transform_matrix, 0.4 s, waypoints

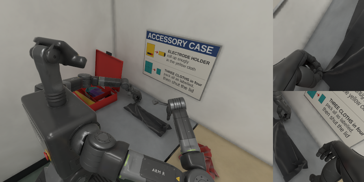R 503 -240 1003, 13 6 -99, 90 42 14, 50, tips 15 14 124, 21 79 125, 4 79 125, -13 80 122, -28 82 110. L 637 130 823, 6 4 -100, -81 58 -2, 0, tips 15 -46 121, 21 -57 124, 4 -56 123, -13 -54 122, -27 -56 109. Base. Camera -92 -469 1559, 64 54 -55, 67 -74 5
right matrix: -0.423 0.897 0.127 0.503 0.906 0.419 0.060 -0.240 0.001 0.141 -0.990 1.003; gripper: 0.050; thumb: 0.015 0.014 0.124; index: 0.021 0.079 0.125; middle: 0.004 0.079 0.125; ring: -0.013 0.080 0.122; little: -0.028 0.082 0.110
left matrix: -0.582 -0.811 0.058 0.637 -0.810 0.585 0.041 0.130 -0.067 -0.023 -0.997 0.823; gripper: 0.000; thumb: 0.015 -0.046 0.121; index: 0.021 -0.057 0.124; middle: 0.004 -0.056 0.123; ring: -0.013 -0.054 0.122; little: -0.027 -0.056 0.109
base: 0.000 0.000 0.000

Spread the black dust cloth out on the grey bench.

right matrix: -0.431 0.892 0.134 0.502 0.902 0.426 0.063 -0.240 -0.001 0.148 -0.989 1.003; ring: -0.013 0.079 0.122; little: -0.028 0.081 0.110
left matrix: -0.582 -0.811 0.058 0.634 -0.810 0.585 0.041 0.127 -0.067 -0.023 -0.997 0.839; thumb: 0.017 -0.056 0.117; index: 0.020 -0.049 0.121; middle: 0.004 -0.055 0.123
